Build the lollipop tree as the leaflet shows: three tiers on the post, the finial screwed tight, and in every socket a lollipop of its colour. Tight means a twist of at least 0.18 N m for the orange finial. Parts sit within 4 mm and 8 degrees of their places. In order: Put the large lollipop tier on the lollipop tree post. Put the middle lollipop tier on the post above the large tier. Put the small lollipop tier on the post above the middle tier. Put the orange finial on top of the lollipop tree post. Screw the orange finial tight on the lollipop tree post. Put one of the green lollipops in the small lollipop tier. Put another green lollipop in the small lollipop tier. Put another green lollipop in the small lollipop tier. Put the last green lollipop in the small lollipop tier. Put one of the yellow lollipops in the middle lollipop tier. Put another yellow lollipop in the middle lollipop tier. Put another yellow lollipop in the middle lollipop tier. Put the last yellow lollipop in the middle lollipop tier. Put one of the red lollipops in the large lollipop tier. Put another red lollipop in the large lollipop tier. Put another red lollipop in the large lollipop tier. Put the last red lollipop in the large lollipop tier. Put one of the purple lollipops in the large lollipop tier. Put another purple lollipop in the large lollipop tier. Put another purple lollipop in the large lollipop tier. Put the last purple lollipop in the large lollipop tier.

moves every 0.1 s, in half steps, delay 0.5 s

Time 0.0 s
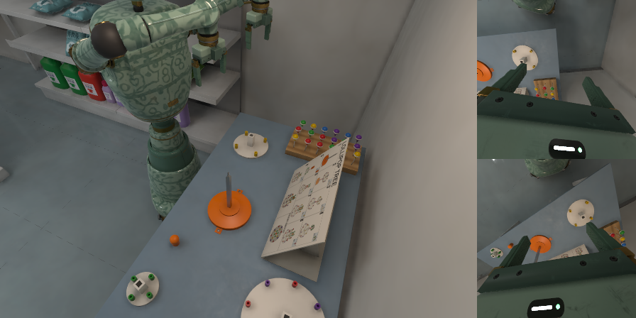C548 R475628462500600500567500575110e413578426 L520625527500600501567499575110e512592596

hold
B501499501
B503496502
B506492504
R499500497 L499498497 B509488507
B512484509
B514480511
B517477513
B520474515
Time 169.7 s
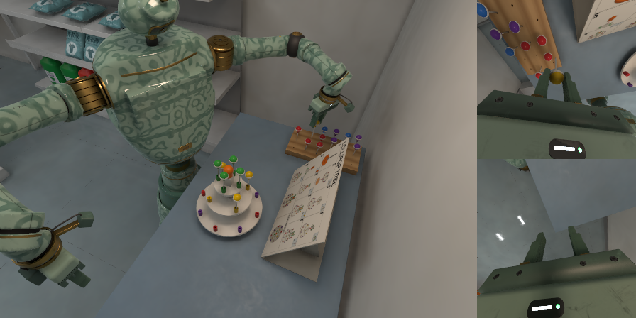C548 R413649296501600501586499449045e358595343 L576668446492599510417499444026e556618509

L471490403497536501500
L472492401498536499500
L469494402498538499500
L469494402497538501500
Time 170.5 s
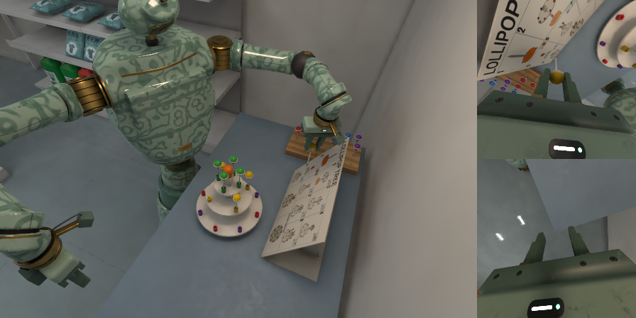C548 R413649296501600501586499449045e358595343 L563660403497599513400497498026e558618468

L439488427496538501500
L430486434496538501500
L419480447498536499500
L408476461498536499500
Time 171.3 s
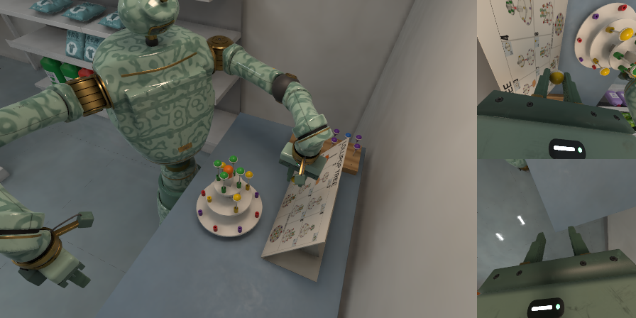C548 R413649296501600501586499449045e358595343 L542655365502599512415495553026e536617430

L389484507499528502500
L390490511501528503500
L396506522501528503500
L404522531501526503500
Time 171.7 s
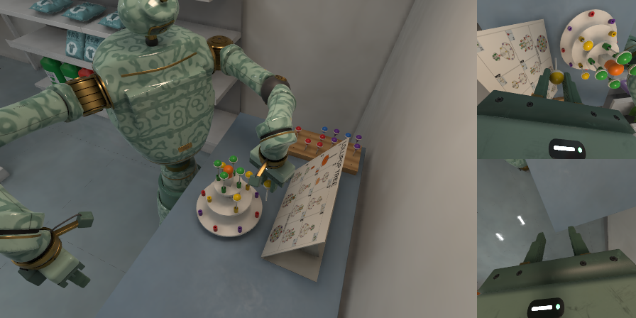C548 R413649296501600501586499449045e358595343 L523651359504599511430495571026e528614423

L423542542501520503500
L448560551500512500500
L472576554500506500500
L489582547
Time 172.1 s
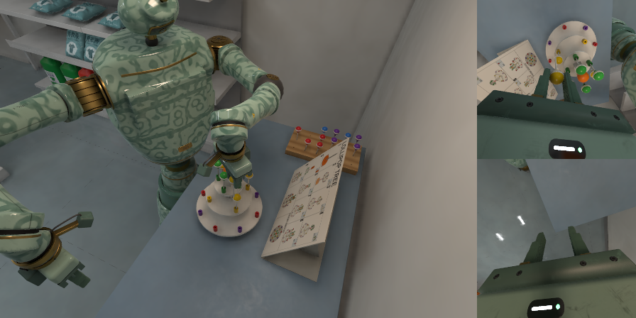C548 R413649296501600501586499449045e358595343 L496647360507599509449495586026e521611419

L498566529
L500544513
L499522504
L499506502
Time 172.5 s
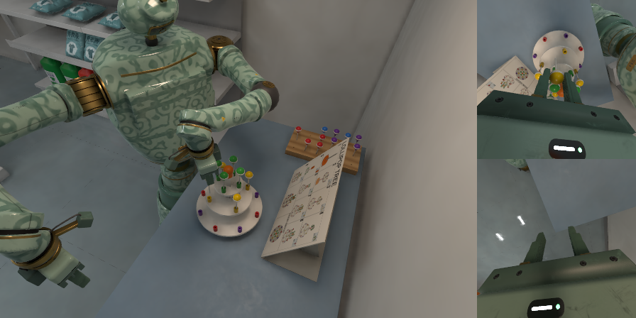C548 R413649296501600501586499450045e358595343 L479656368508599508464495593026e520618418

hold
hold
hold
hold
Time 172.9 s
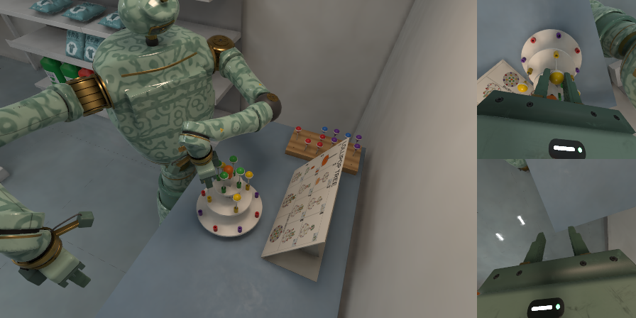C548 R413649296501600501586499449045e358595343 L477670375508599508465495593026e523629421

L501500503
hold
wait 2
L497504501499500502500
L497510501497500503500
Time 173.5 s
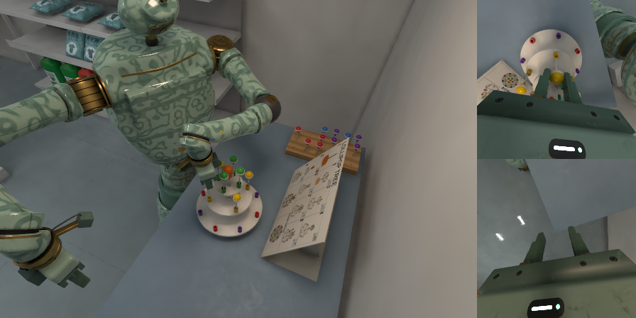C548 R413649296501600501586499449045e358595343 L477671375508599509465495593026e523630421

L499514502
L499518502
L499520502
L499520502e494524504
L500518500
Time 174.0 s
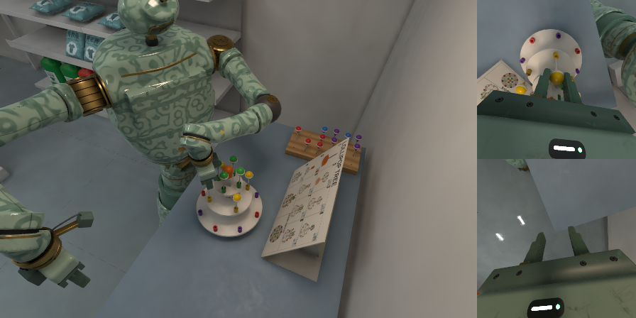C548 R413649296501600501586499449045e358595343 L477672375507599509465494593026e523631422

L499514502
L499506502
hold
hold
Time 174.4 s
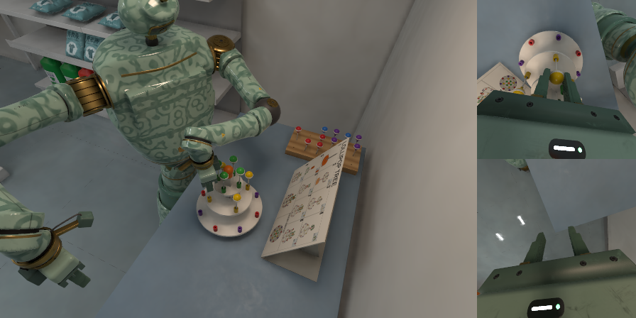C548 R413649296501600501586499449045e358595343 L477675375506600508465495593026e523635423

L500500500500500500515
hold
hold
hold
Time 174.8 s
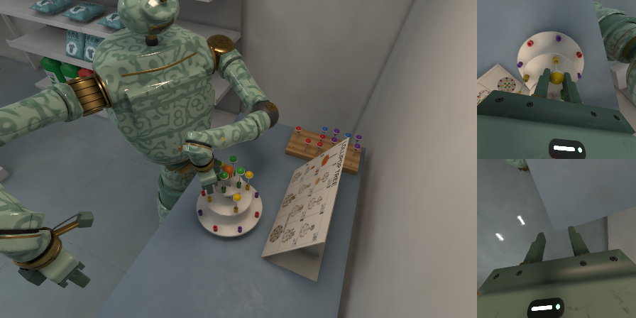C548 R413649296501600501586499450045e358595343 L477679375506600507465495593026e523638423

L497490501
L498472499
L494446498
L489420500
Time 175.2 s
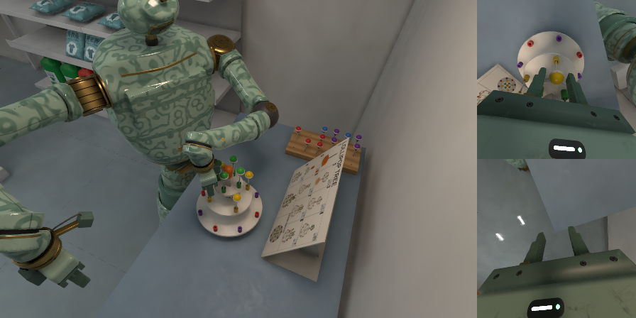C548 R413649296501600501586499449045e358595343 L477679375506600507465495593041e523638423

L495406507501492498500
L508408518501482498500
L522424527500472500500
L533444533502466501500
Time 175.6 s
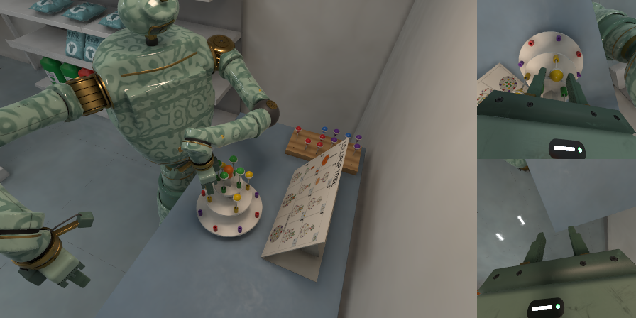C548 R413649296501600501586499449045e358595343 L477674375506600507465495593041e523636423

L539462533502464501500
L542474532503462499500
L544480533503462499500e538478537
L545484533501464498500e540484542
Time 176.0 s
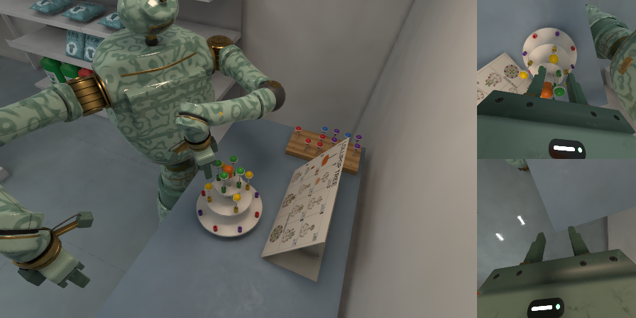C548 R413649296501600501586499450045e358595343 L477655377506600507456496590041e525618421

L545488533501464498500
L545492533503464499500
L545494533502464501500
L545496533500464500500
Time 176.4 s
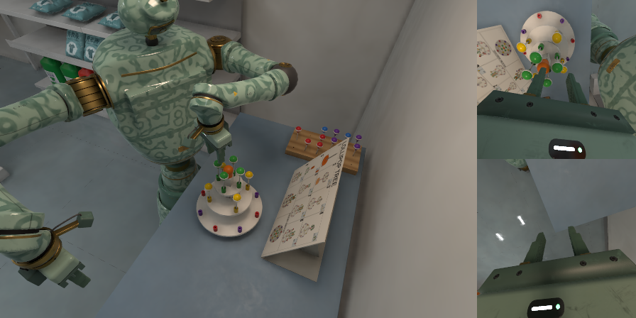C548 R413649296501600501586499450045e358595343 L486647384504599509433496574041e533607428

L547502534501462498500
L549504535503462499500
L549508535503464499500
L551510535501464498500
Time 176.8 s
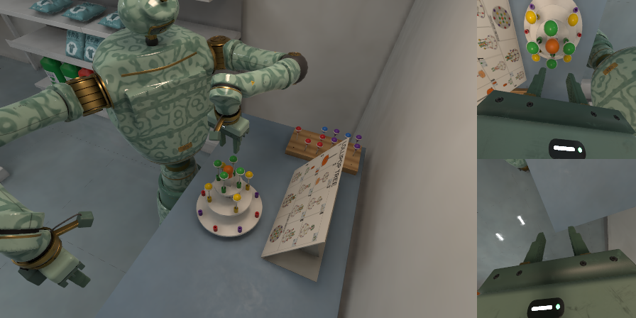C548 R413649296501600501586499450045e358595343 L496645391502599510415496553041e542603437

L553512536501464498500
L553516536503464499500
L553518536502464501500
L553520536502464501500
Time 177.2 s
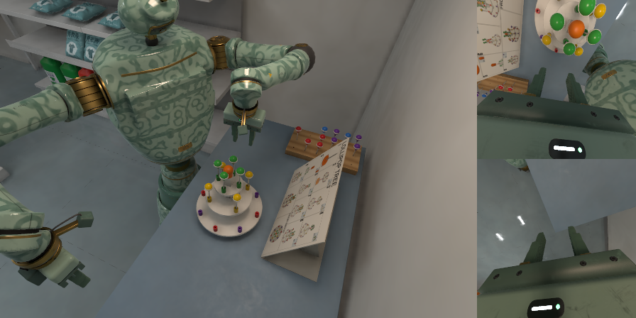C548 R413649296501600501586499449045e358595343 L506645398499599511404497527041e549601449

L555522537503464499500
L557522537501464498500
L557524537501464498500
L557526537503464499500
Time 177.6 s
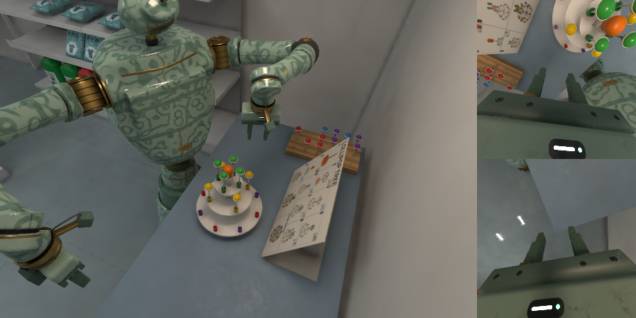C548 R413649296501600501586499449045e358595343 L518649406497599511400497499041e555602461

L557526537503464499500
L557526537500464500500
L559528538500464500500
L560530539501464498500
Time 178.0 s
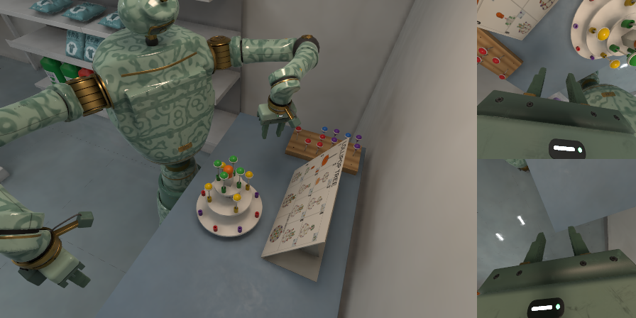C548 R413649296501600501586499449045e358595343 L529653413495599510403497475041e559606475

L560530539503464499500
L560532539502464501500
L564534540500464500500
L567538543501464498500
